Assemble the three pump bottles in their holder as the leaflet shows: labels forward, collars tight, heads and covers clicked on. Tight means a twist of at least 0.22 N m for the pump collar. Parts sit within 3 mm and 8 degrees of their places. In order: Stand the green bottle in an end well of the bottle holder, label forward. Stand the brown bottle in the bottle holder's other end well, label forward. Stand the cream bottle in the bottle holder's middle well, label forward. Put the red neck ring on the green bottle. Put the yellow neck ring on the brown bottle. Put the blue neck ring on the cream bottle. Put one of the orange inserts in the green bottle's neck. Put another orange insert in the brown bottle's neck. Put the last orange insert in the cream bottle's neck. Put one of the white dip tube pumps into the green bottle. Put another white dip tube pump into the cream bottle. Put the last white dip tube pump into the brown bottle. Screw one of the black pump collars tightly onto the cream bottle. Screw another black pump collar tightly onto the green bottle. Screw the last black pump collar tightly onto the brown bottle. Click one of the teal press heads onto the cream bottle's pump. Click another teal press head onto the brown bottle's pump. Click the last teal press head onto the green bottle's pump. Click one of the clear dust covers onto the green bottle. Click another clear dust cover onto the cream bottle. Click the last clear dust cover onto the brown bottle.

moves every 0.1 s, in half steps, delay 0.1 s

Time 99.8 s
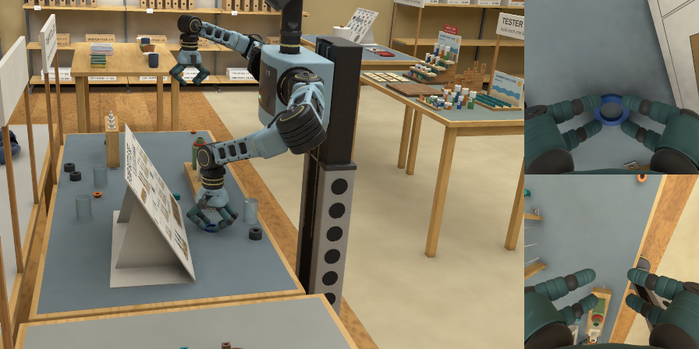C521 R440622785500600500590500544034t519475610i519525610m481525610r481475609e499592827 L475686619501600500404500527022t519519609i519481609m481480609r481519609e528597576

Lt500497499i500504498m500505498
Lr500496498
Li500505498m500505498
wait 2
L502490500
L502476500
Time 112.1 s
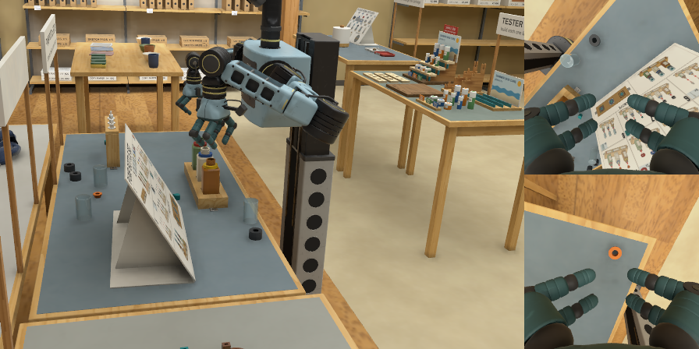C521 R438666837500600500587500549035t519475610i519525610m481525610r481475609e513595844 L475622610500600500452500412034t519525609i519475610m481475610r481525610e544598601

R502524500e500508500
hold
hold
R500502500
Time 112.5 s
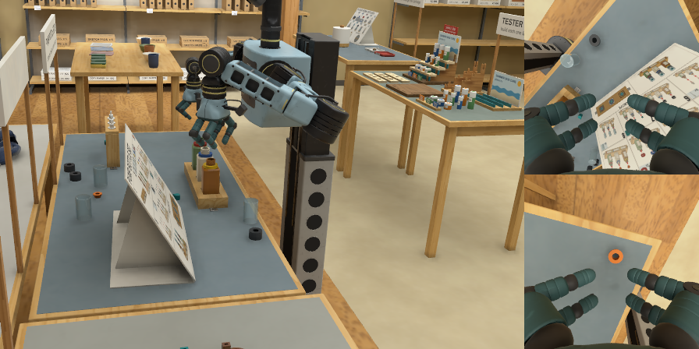C521 R438669837500600500587500549035t519475610i519525610m481525610r481475609e512596844 L475622610500600500452500412034t519525609i519475610m481475610r481525610e544599601

hold
hold
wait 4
R504512500
R506526500
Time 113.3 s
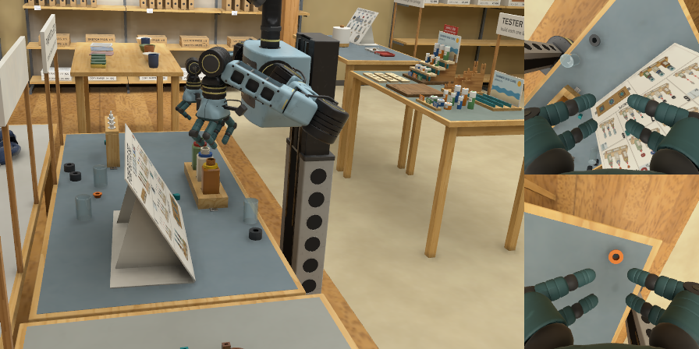C521 R438669837500600500587500549035t519475610i519525610m481525610r481475609e512596844 L475622610500600500452500412034t519525609i519475610m481475610r481525610e544599601

R510548502
R512564503
R512568503e486504503
R508562502e488508503
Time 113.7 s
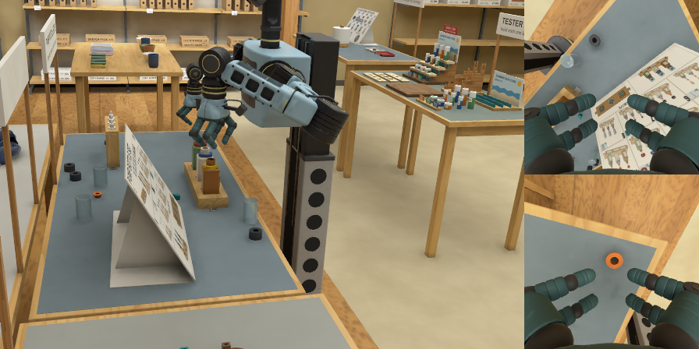C521 R440678838500600500587500549035t519475610i519525610m481525610r481475609e510596845 L475622610500600500452500412034t519525609i519475610m481475610r481525610e544599601

R504546500e486508503
R504532500e492506502
R502516500
hold
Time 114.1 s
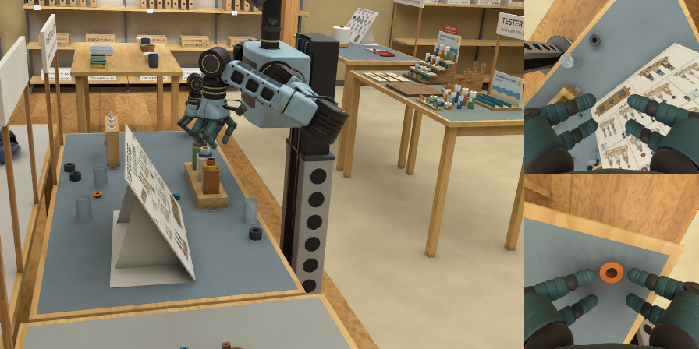C521 R440686838500600500587500549035t519475610i519525610m481525610r481475609e509597845 L475622610500600500452500412034t519525609i519475610m481475610r481525610e544599601

R500502500
Rt500504500i500495500m500495500r500505500
Ri500491500
Rt500504500i500496500
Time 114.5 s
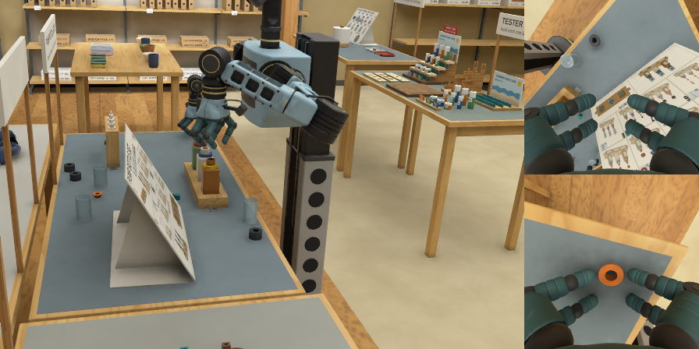C521 R440686838500600500587500549031t519476610i519523610m481524610r481477609e508598845 L475622610500600500452500412034t519525609i519475610m481475610r481525610e544599601

Rt500506500i500494500m500495500r500505500
Rt500501499i500499499m500499499r500501499
Rt500502498i500495497m500497498r500503498
hold
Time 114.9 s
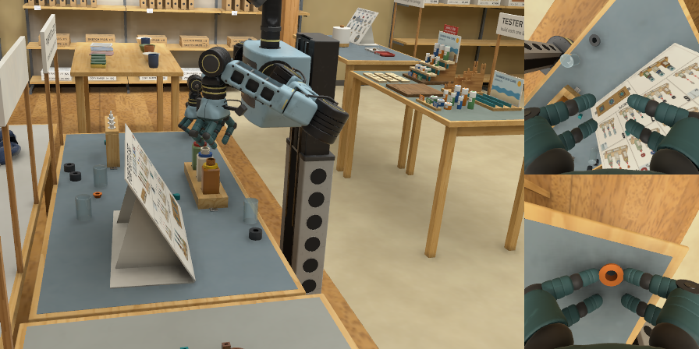C521 R440686838500600500587500549024t519480610i519520610m481519609r481481609e508598845 L475622610500600500452500412034t519525609i519475610m481475610r481525610e544599601

Rt500503498i500494497m500497498r500503498
Rt500503499i500495498r500502499
Ri500496498
Rm500499500
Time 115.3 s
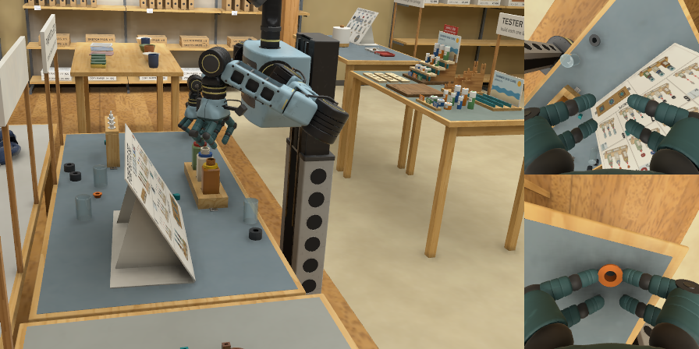C521 R440686838500600500587500549022t519480609i519518609m481516607r481484607e508598845 L475622610500600500452500412034t519525609i519475610m481475610r481525610e544599601

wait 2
R502488500 L502512500
R502476496500498500500 L502526500500498500500
R501466480500488500500 L502546500500496500500e518500509
R500460458498478498500e504496498 L502560500500494500500e524500509
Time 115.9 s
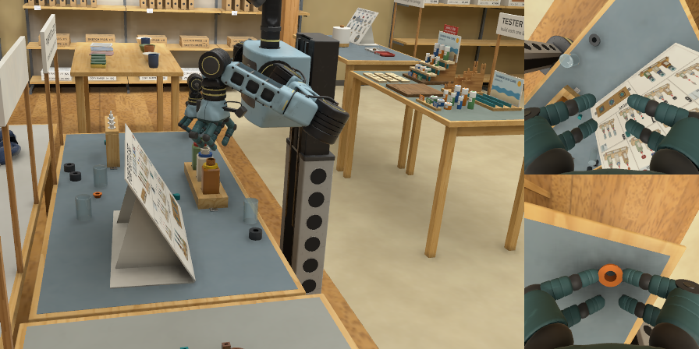C521 R440684837500600500587500549022t519480609i519518609m481516607r481484607e510597845 L475625610500600500452500412034t519525609i519475610m481475610r481525610e545599601

R498460424496466498500e494498502 L502556500
R497460394494462496500e478504505 L502544500
R497458366494470494500e457498512 L500522500500498502500
R495454350492482494500e435502513 L500510500
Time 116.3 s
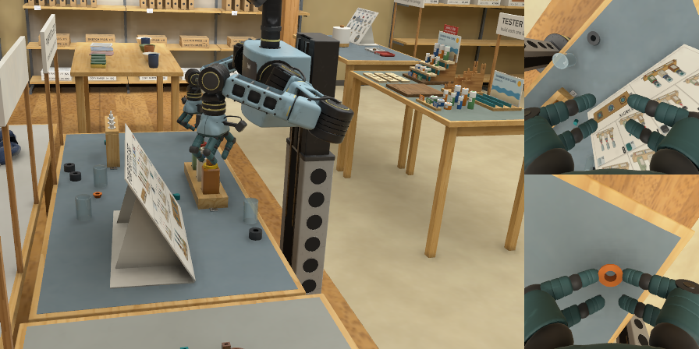C521 R440677823502600498576500565022t519480609i519518609m481516607r481484607e507596846 L475634610501600500454501411034t519525609i519475610m481475610r481525610e548599602

R496452344492494492500e415504514
R496448342490498492500e393502509
R498446340490494492500e372496502
R500444340490488494500 L502500500
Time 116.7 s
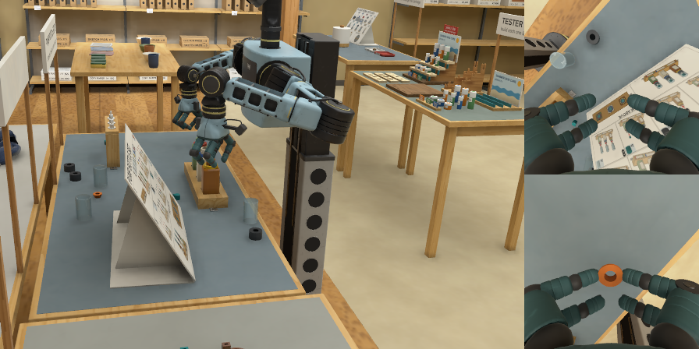C521 R439668796506600495573499569022t519480609i519518609m481516607r481484607e489597848 L475635610500600500455500411034t519525609i519475610m481475610r481525610e549599603

R502444340490484494500
R508446340488484493500
R520446343488494491500
R532444345489506489500e356458421
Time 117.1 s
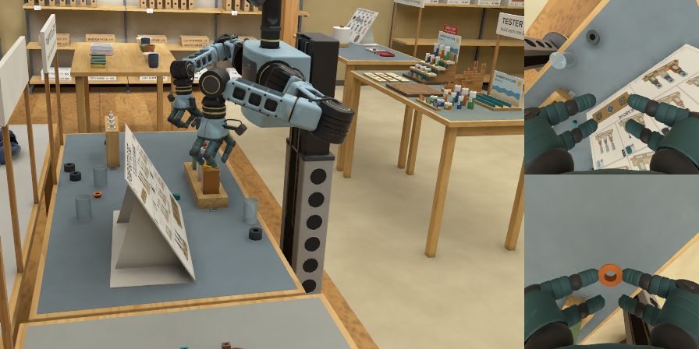C521 R439659769510599491566500575022t519480609i519518609m481516607r481484607e461592841 L475635610500600500455500411034t519525609i519475610m481475610r481525610e549599603

R547438350490516490500
R559434357492520490500
R565432365
R564434373494508494500
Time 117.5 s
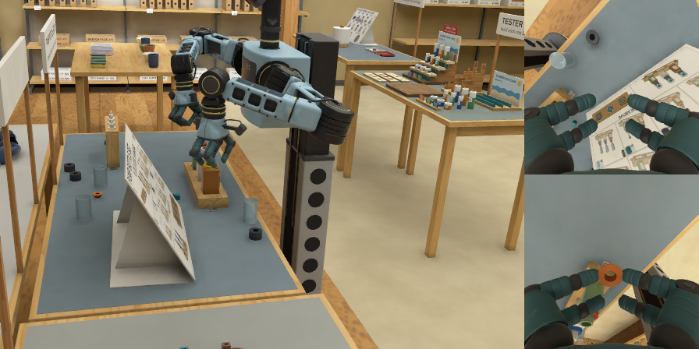C521 R447648743514598486572499569022t519480609i519518609m481516607r481484607e439584824 L475635609500600500455500411034t519525609i519475610m481475610r481525610e549600603

R558440385492502496500
R551448396492498496500
R542458412494496496500e463466402
R536472428e474472417
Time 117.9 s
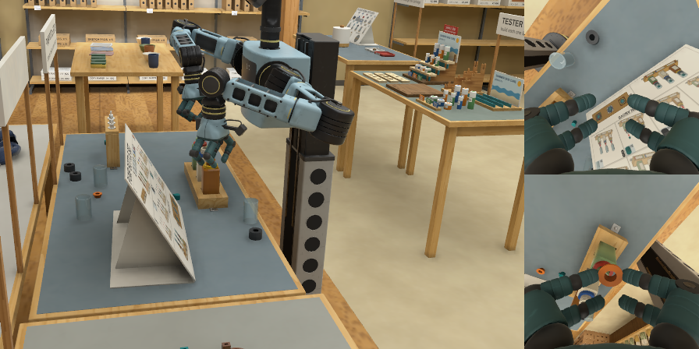C521 R456638723516598484572500569022t519480609i519518609m481516607r481484607e429576804 L475635609500600500455500411034t519525609i519475610m481475610r481525610e549600603

R524498451496498498500
R513522473
R504530490
R502526500
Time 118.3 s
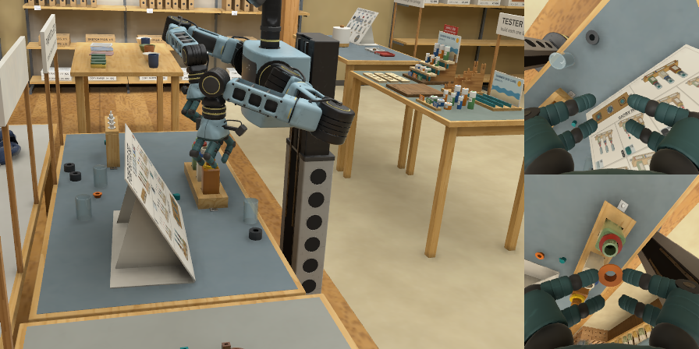C521 R460638715517597484572499570022t519480609i519518609m481516607r481484607e426576796 L475635609500600500455500411034t519525609i519475610m481475610r481525610e549599603

R502516502
hold
hold
hold
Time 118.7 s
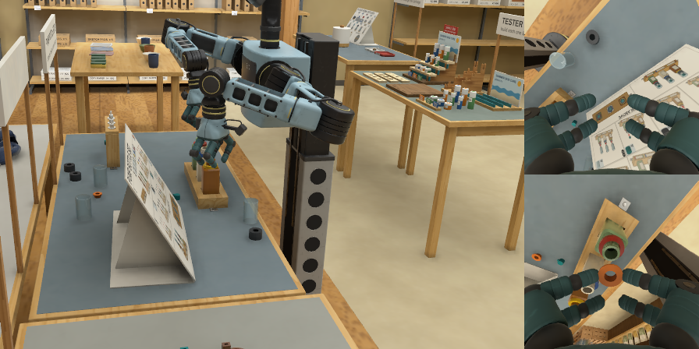C521 R460641715517597483572500570022t519480609i519518609m481516607r481484607e426577796 L475635609500600500455500411034t519525609i519475610m481475610r481525610e549599603

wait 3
R502500504 L502498504
hold
hold
R502498504
hold
hold
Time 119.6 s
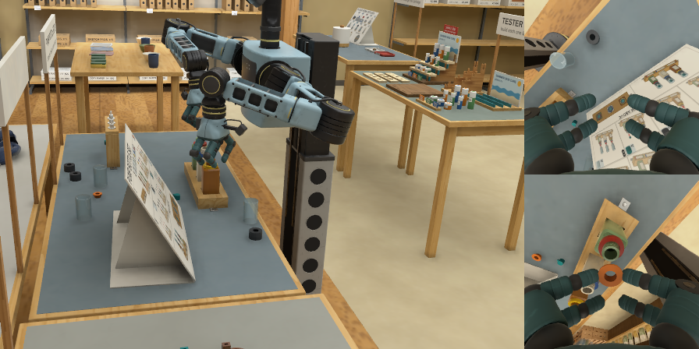C521 R460641715517597483572500570022t519480609i519518609m481516607r481484607e426577796 L475635610500600500455500411034t519525609i519475610m481475610r481525610e549599603

hold
R502500502
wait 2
R502510502
R502522500502498502500
R504536500
R502544500
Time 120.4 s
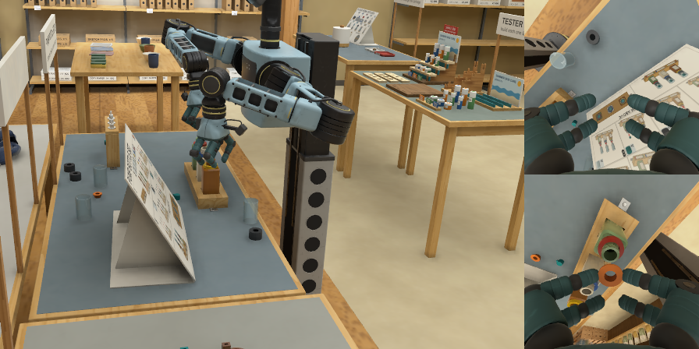C521 R460644715517597484571500570022t519480609i519518609m481516607r481484607e426578795 L475635610500600500455500411034t519525609i519475610m481475610r481525610e549599603

R502540502
R502528502
R502516504
R502508504
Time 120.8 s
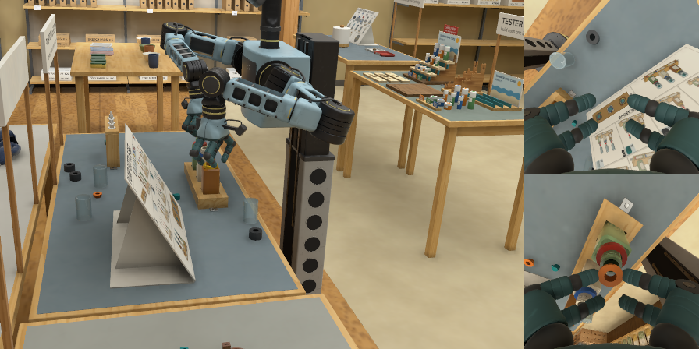C521 R460650715516597484571500570022t519480609i519518609m481516607r481484607e425580793 L475635610500600500455500411034t519525609i519475610m481475610r481525610e549599603

R500504506
R498502506502500502500
R498504504508500508500
R500508502515500517500
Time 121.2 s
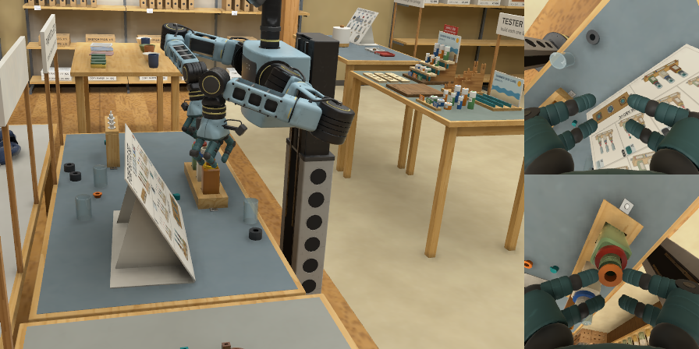C521 R460651715516598485571500570022t519480609i519518609m481516607r481484607e425580793 L475635610500600500455500411034t519525609i519475610m481475610r481525610e549599603

R502512500525500525500 L502498502
R504514500529500529500
R504508500521500523500
R502504502511500513500
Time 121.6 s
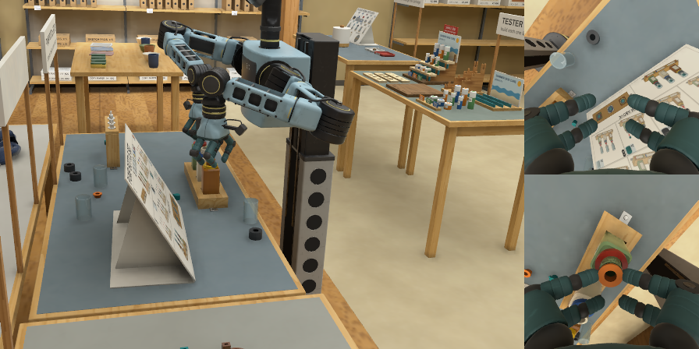C521 R460653715502600499571500570022t519480609i519518609m481516607r481484607e424576779 L475635609500600500455500411034t519525609i519475610m481475610r481525610e549599603

hold
hold
hold
hold
